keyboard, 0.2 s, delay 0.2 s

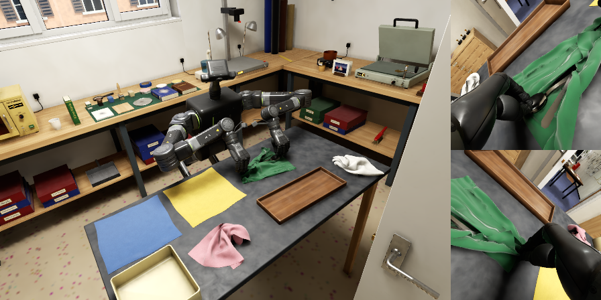R 27 776 1032, 0 100 0, 59 0 -81, 0, tips 14 45 125, 22 51 126, 4 47 125, -13 47 122, -28 49 109. L 211 796 1158, 0 100 0, -42 0 91, 0, tips 15 -42 124, 21 -52 126, 4 -48 124, -13 -51 122, -28 -53 109. Base. Camera 823, -4 54 84, 100 8 0

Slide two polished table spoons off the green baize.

L> f1
